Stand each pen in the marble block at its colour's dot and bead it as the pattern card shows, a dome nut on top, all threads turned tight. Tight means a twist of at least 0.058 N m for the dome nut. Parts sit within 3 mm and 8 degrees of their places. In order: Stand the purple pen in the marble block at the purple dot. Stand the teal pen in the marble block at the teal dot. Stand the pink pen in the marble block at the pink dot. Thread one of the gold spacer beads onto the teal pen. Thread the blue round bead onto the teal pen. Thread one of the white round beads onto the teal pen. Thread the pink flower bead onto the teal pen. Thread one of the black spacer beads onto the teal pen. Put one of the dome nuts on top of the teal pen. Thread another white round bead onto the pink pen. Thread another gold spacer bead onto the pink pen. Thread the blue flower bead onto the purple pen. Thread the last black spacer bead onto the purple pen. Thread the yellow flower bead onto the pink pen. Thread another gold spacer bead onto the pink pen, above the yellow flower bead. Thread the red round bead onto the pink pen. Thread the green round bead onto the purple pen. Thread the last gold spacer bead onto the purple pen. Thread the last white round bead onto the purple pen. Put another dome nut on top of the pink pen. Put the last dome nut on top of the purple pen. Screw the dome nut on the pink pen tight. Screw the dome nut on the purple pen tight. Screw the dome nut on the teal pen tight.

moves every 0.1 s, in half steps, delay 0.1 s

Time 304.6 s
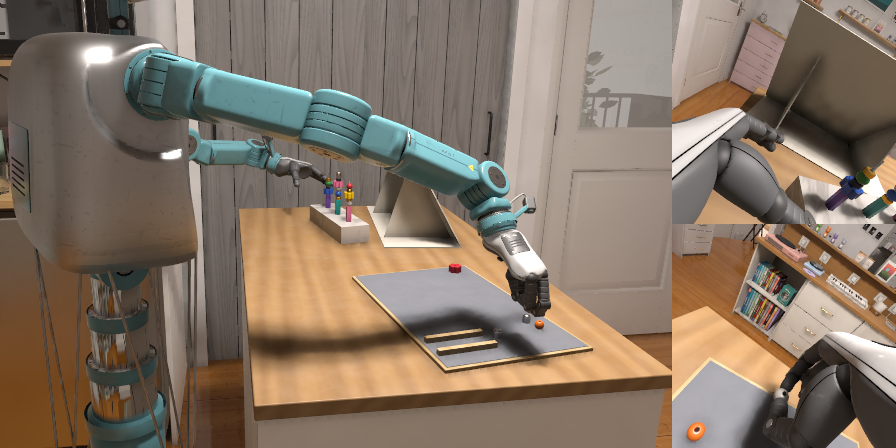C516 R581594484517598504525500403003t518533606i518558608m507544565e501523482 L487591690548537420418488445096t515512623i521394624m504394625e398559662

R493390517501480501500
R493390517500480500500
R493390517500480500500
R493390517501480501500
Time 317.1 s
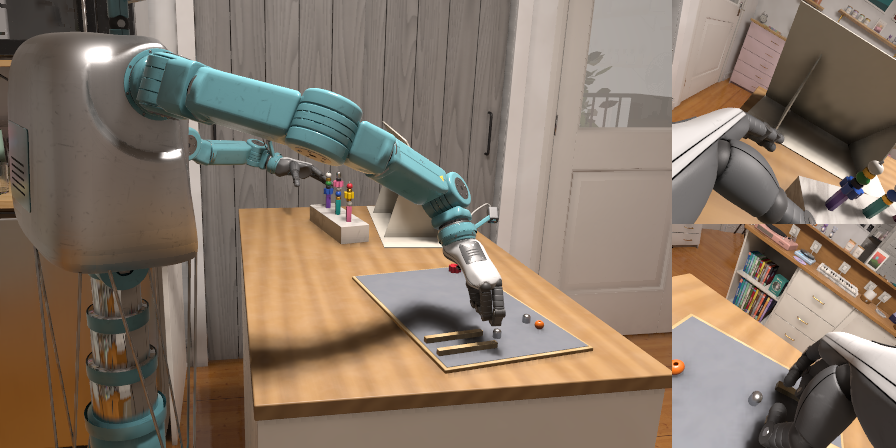C516 R566606487517598503517500401013t517527606i517567608m506543574e497526477 L487591690548537420418488445096t515512623i521394624m504394625e398559662

hold
R515514505
R528528507
R524532509501500501500
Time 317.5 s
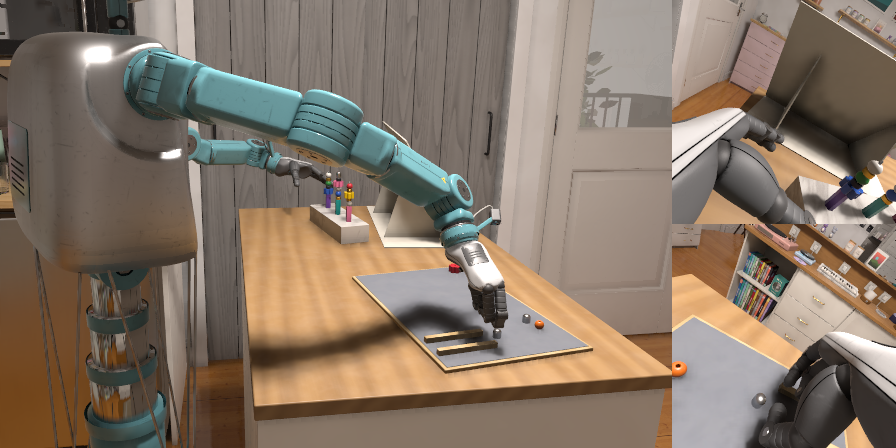C516 R568609488517598503517500401013t517527606i517567608m506543574e499528481 L487591690548537420418488445096t515512623i521394624m504394625e398559662

R511528504
R504524502
R501520499
R500512500
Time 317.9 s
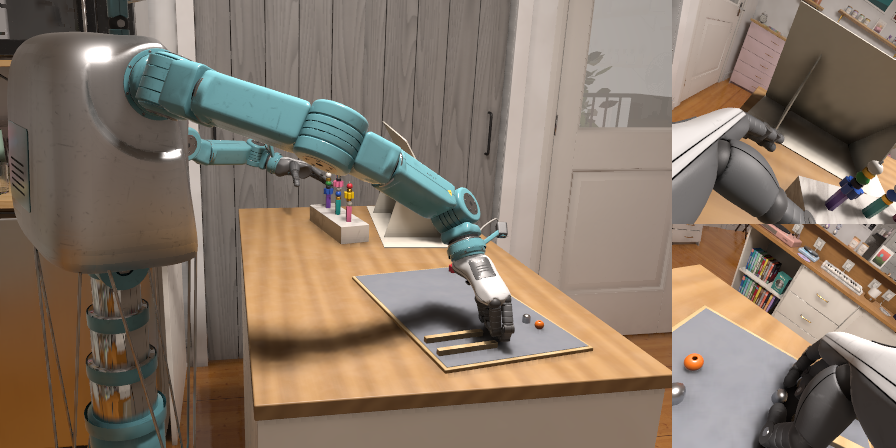C516 R570614489517599503517500402013t517527606i517567608m506543574e500531485 L487591690548537420418488445096t515512623i521394624m504394625e398559662

hold
hold
R500500500t500503500i500497500
Rt500505500i500495500
hold
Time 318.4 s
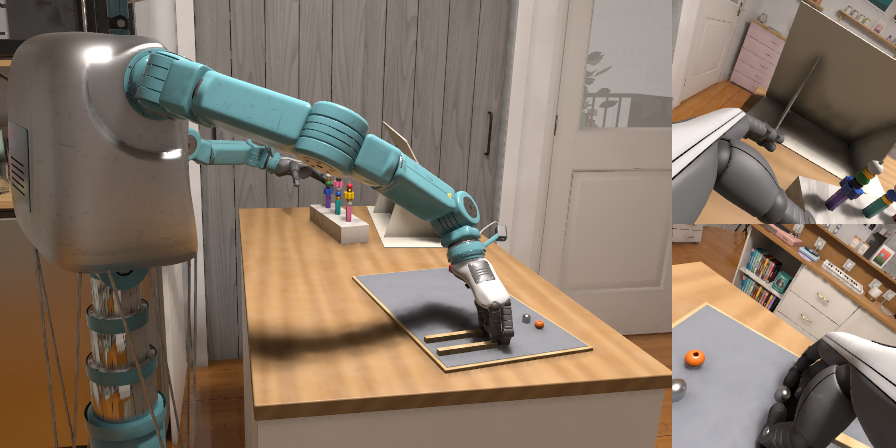C516 R570614489517599503517500401010t517529606i517565608m506543574e500532485 L487591690548537420418488445096t515512623i521394624m504394625e398559662

Ri500495500
Ri500495500
Rt500501500i500495500
Rt500502500i500495500
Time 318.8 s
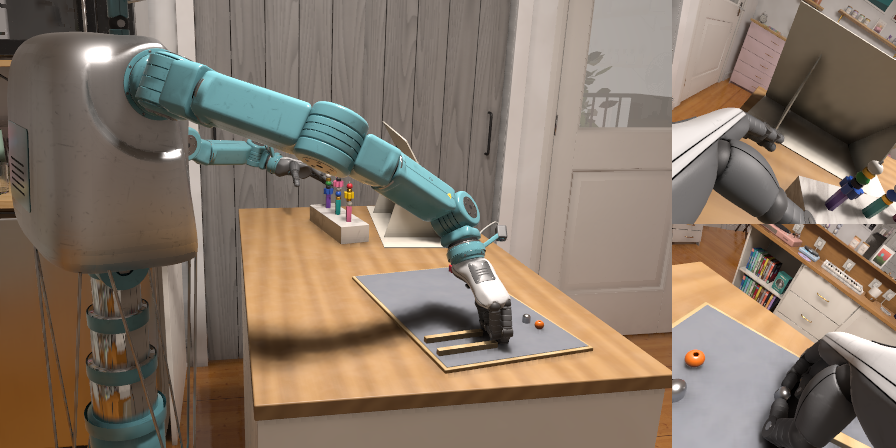C516 R570614489517599503517500401004t517532606i518560608m506543574e500532485 L487591690548537420418488445096t515512623i521394624m504394625e398559662

Rt500499500i500499499
Rt501501499i501498498m500500499
Rt501503498i501496497m500500497
Rt501505498i501495498
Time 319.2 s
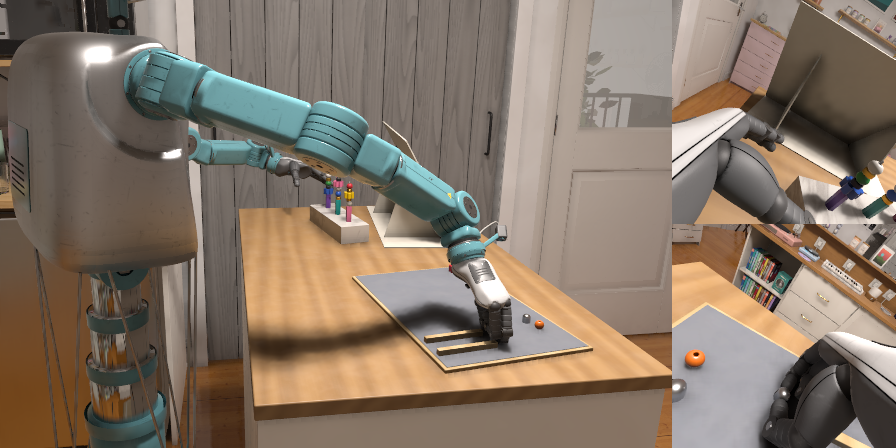C516 R570614489517599503517500402003t518533606i519558607m506543573e500532485 L487591690548537420418488445096t515512623i521394624m504394625e398559662

Rt500502499i500497499m500500497
Ri500498500m500500497
Rm500500497
Rm500500497
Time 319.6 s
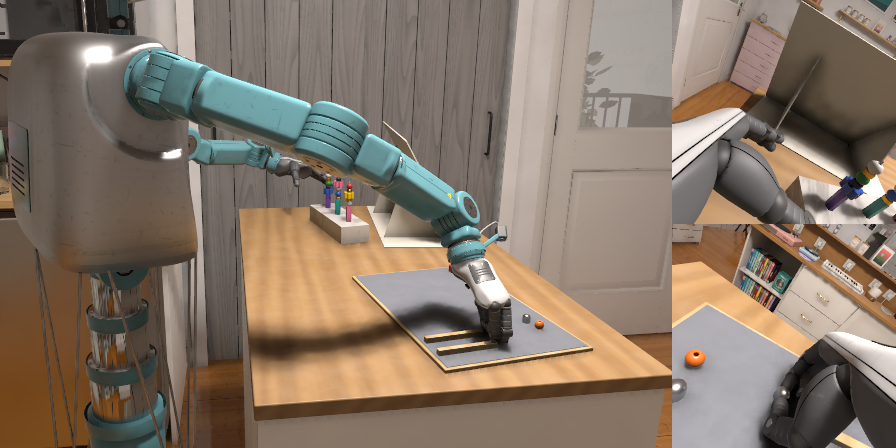C516 R570614489517599503517500401002t518534606i518558608m506543569e500532485 L487591690548537420418488445096t515512623i521394624m504394625e398559662

R500498500m500501498
R500492500
R501480501
R497464508500498500500
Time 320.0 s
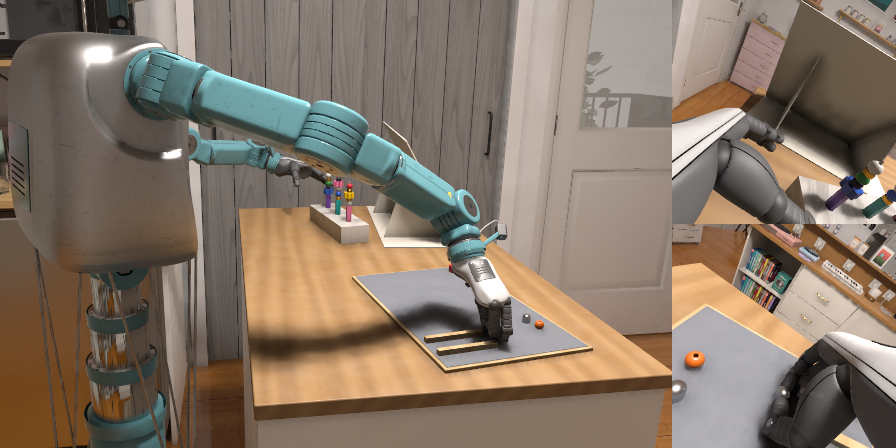C516 R570612489517599503517500401003t518534606i518558608m506544567e500531484 L487591690548537420418488445096t515512623i521394624m504394625e398559662

R490450522500494500500e494470478
R480446547500488500500e496468480
R471446573500482500500i501497498e499474487
R466448586500480500500i501496498m500500499
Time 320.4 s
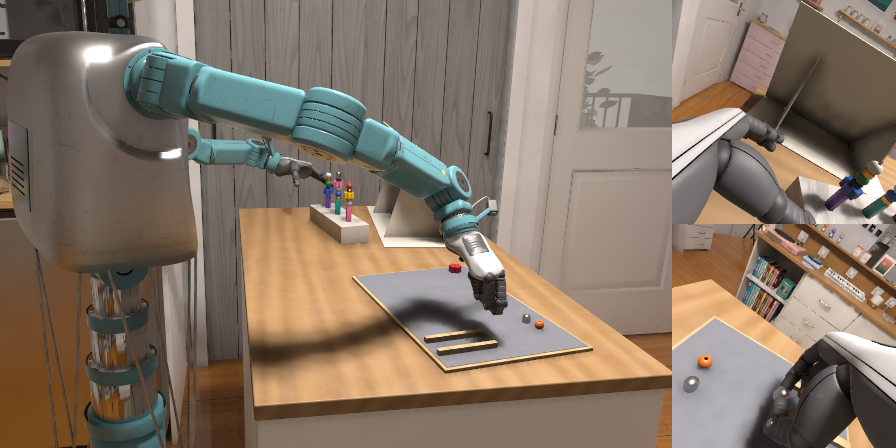C516 R566601498517598505525500403003t518534606i518558608m506544567e499525480 L487591690548537420418488445096t515512623i521394624m504394625e398559662

R463448588500478500500t500502499i501495497m500500498
R463452588499478501500t500503499m500500497
R463456591500478503500i501495497
R462466595501476501500t500504498i501494497m500501498
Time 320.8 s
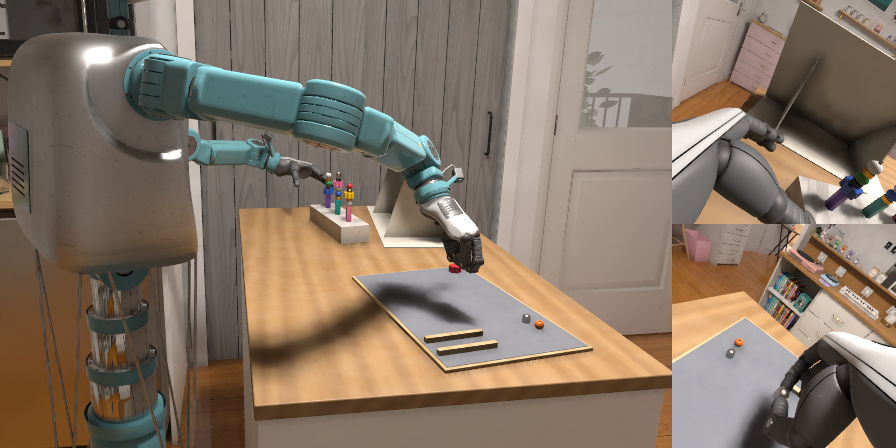C516 R558591517516598507541500409002t518534606i519558608m506544564e500522481 L487591690548537420418488445096t515512623i521394624m504394625e398559662

R461474598501476501500e515490529
R460480597500476500500i501494498
R461482598500476500500t500503499i501495498
R460484600501476501500t500501500i501497499
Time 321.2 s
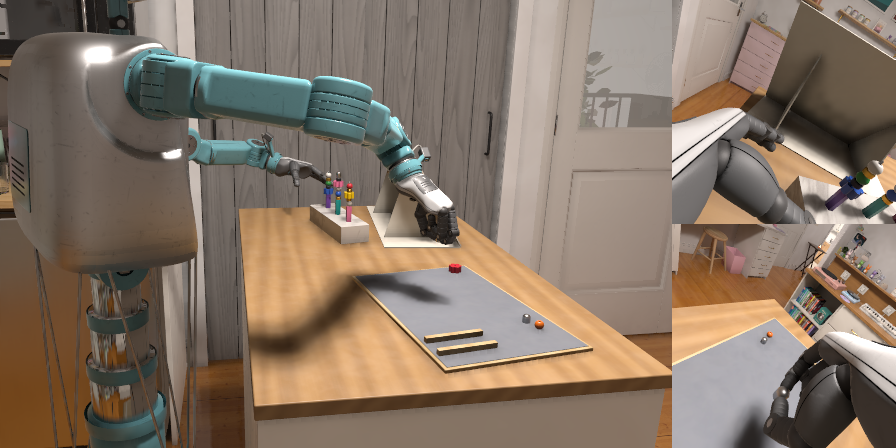C516 R549586538515598510556500417003t518534606i519558608m506545563e503521488 L487591690548537420418488445096t515512623i521394624m504394625e398559662

R460484600501476501500m500499502
R460484597499476501500t500502499e519496563
R460482597500476500500m500499503e517492568
R460480600500478500500
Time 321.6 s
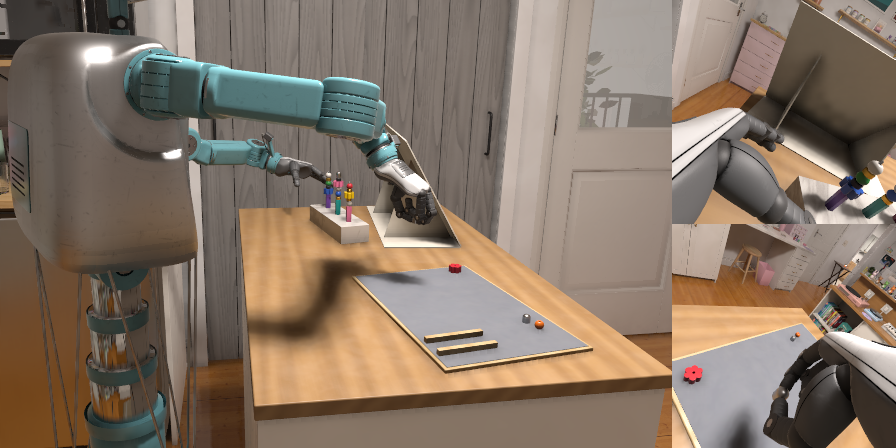C516 R540582559512599512570500429002t518533606i519558608m506544565e507521501 L487591690548537420418488445096t515512623i521394624m504394625e398559662

R460482600501476501500
R461482598501476501500
R460482597500476500500e503494572
R459482598500476500500e500490575
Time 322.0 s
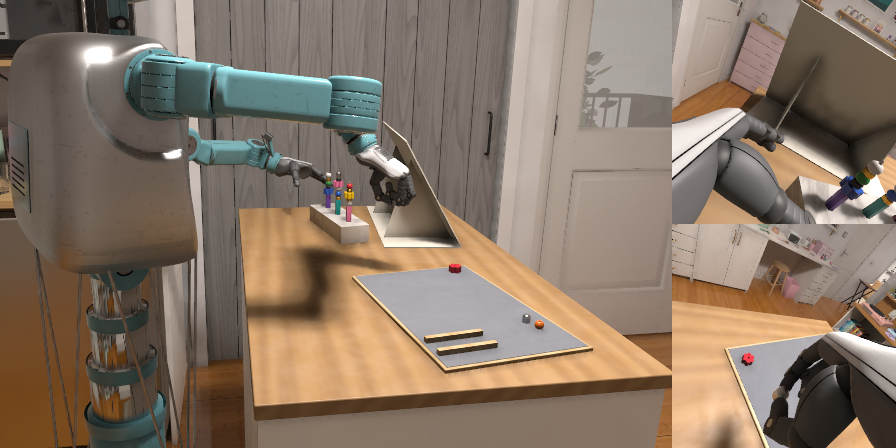C516 R531578580510599514581500442002t518534606i519558608m506544566e508520517 L487591690548537420418488445096t515512623i521394624m504394625e398559662

R460482600500476500500e495490576
R461482598501476501500e491494577
R461482598503476500500e487492576
R460486597501476499500i500496498
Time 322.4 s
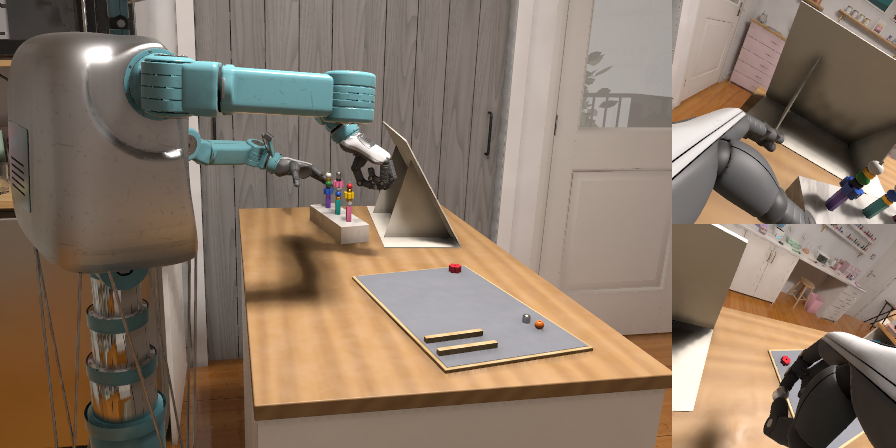C516 R522575601507599516590501457002t518534606i519558608m506544566e506519533 L487591690548537420418488445096t515512623i521394624m504394625e398559662

R459492598500474500500t501503499m500500499
R460504600500474500500t500504498i500495497m500500498
R463516594501474499500t501505498m500501498
R470518577503478500500i501494497m500501498e472506556
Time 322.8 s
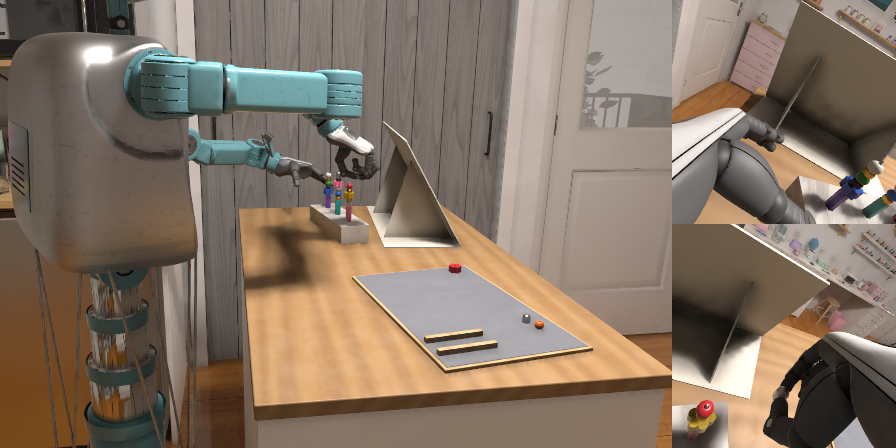C516 R514575622504599516597500475002t518534606i518558608m506544565e500520549 L487591690548537420418488445096t515512623i521394624m504394625e398559662

R477516555503484500500
R487508530501490499500m500500499
Ri501495497m500500499
Rt500503499i501497498
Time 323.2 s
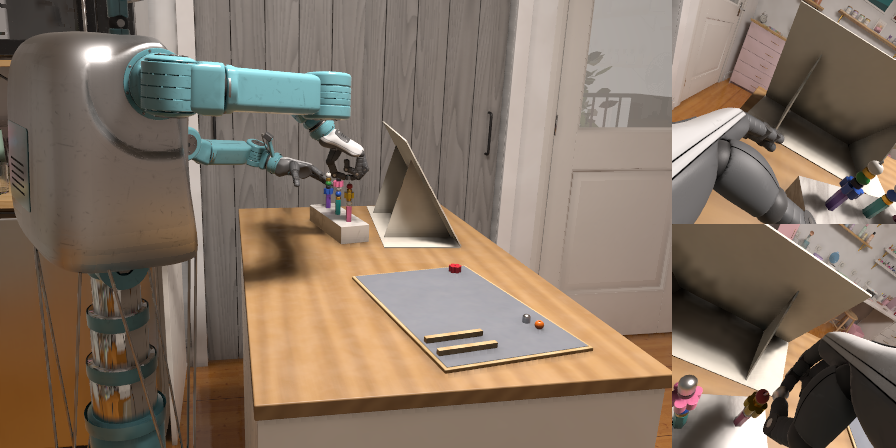C516 R510577630503599517599500483002t518534606i518557608m506545563e497520555 L487591690548537420418488445096t515512623i521394624m504394625e398558662

Rt500502499m500500501
Rm500499502
Rm500499503
R502502506
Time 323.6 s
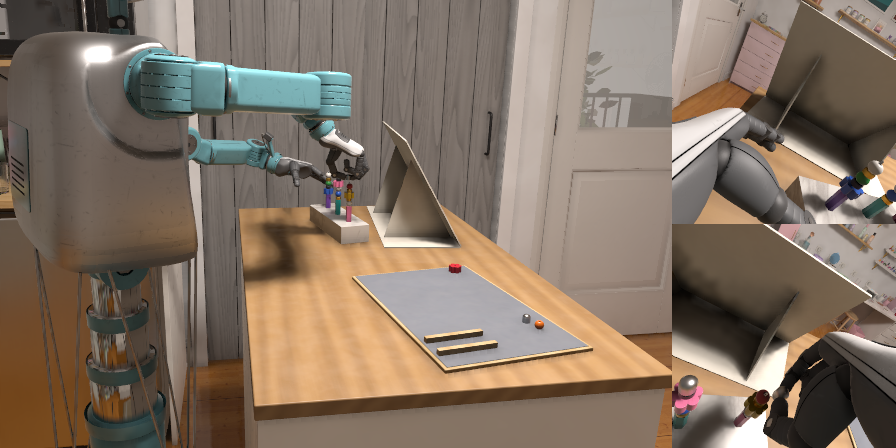C516 R510577630503598517599500483002t518534606i519558608m506544565e497520555 L487591690548537420418488445096t515512623i521394624m504394625e398558662

R506506516500502500500
R507506517
R504506510
R500506503
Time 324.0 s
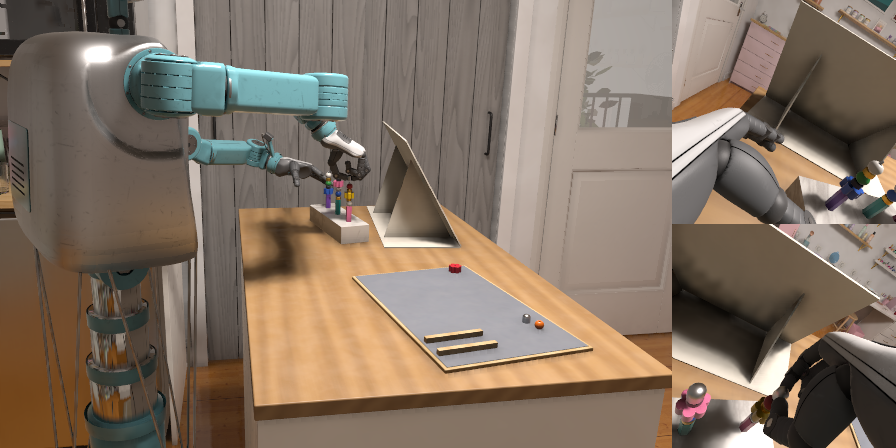C516 R511578633503599517598500482002t518534606i519558608m506544566e496521557 L487591690548537420418488445096t515512623i521394624m504394625e398558662

R500506500
R500506500
R500506500
R500504500
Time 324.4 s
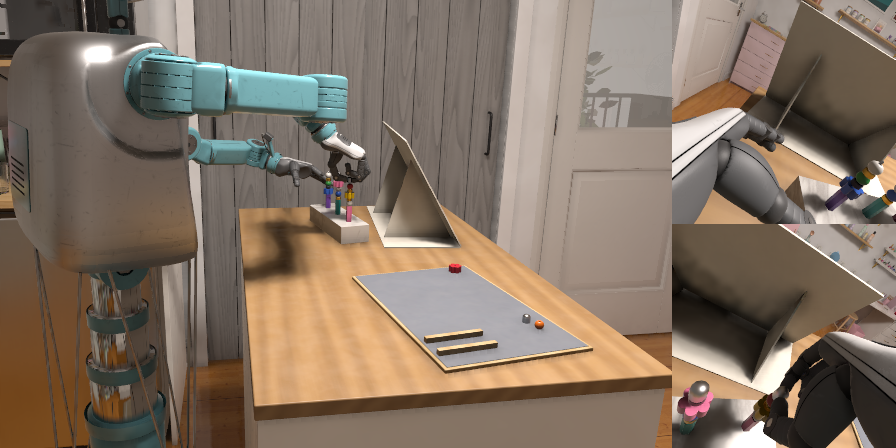C516 R511580633503598517598500482002t518534606i519558608m506544566e496522557 L487591690548537420418488445096t515512623i521394624m504394625e398558662

R501502499
hold
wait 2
R500494500
R500488500
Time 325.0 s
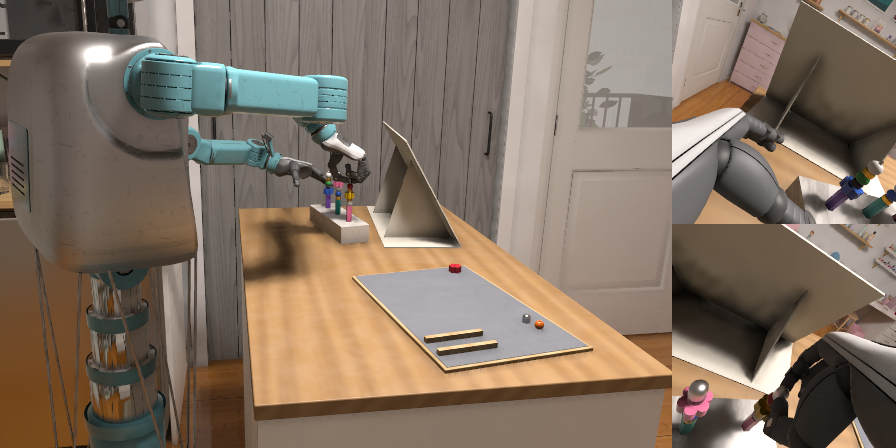C516 R511580632503598517598500482002t518534606i519558608m506544566e496522557 L487591690548537420418488445096t515512623i521394624m504394625e398558662

hold
R500494500
R500498500
hold
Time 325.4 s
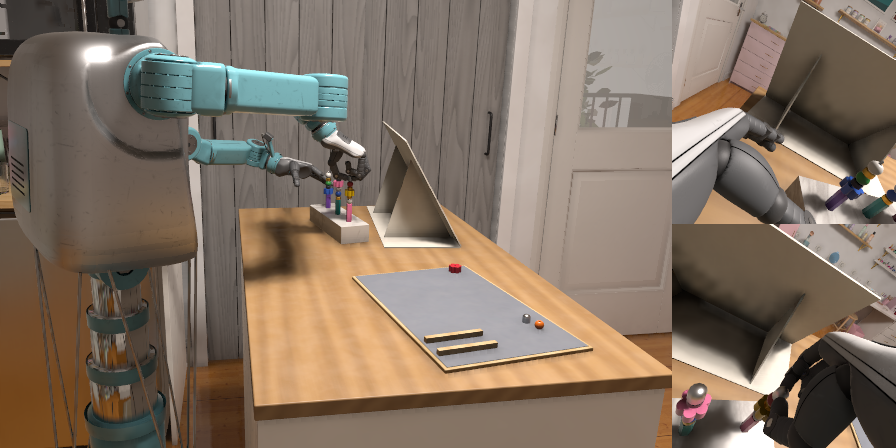C516 R511578632503598517598500482002t518534606i519558608m506544566e496521557 L487591690548537420418488445096t515512623i521394624m504394625e398558662

hold
R500506500
R500512500
R500510500
hold
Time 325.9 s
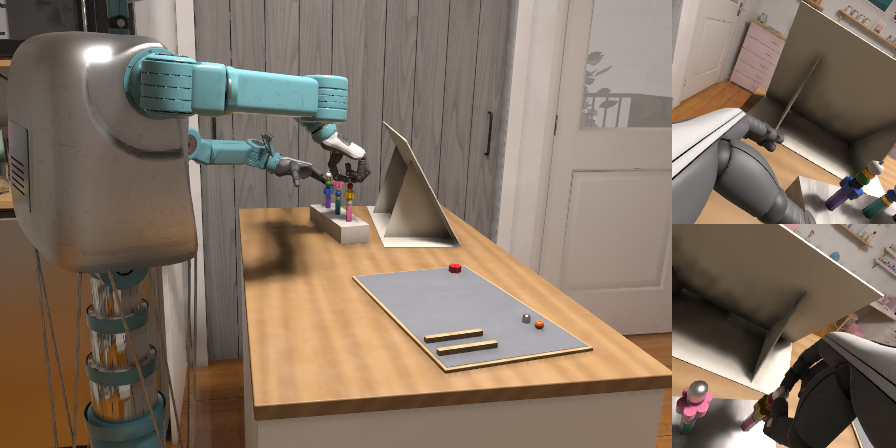C516 R511580633503598517598500482002t518534606i519558608m506544566e496522557 L487591690548537420418488445096t515512623i521394624m504394625e398558662

hold
Rt500501499i500498499
Rt500500499i500499500
Rt500499500i500501500
Rt500498500i500502500
Rt500497501i500503500
Rt500497500i500503500
Rt499495501i499506500m500500503
